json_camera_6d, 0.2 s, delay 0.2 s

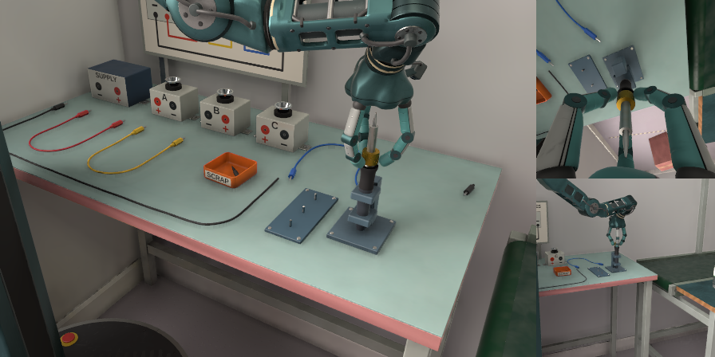R 162 -39 788, -2 86 50, 16 50 -85, 30, tips 0 -23 153, 20 11 153, -20 12 153. Camera 1320, 2 -86 -51
{"arm": {"position": [0.162, -0.039, 0.788], "rotation": [0.987, -0.066, 0.144, 0.157, 0.498, -0.852], "gripper": 0.030, "thumb": [0.000, -0.023, 0.153], "index": [0.020, 0.011, 0.153], "middle": [-0.020, 0.012, 0.153]}}

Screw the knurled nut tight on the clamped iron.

{"arm": {"position": [0.162, -0.040, 0.789], "rotation": [0.966, -0.118, 0.231, 0.259, 0.491, -0.832], "gripper": 0.030, "thumb": [0.000, -0.023, 0.153], "index": [0.019, 0.011, 0.152], "middle": [-0.020, 0.012, 0.153]}}
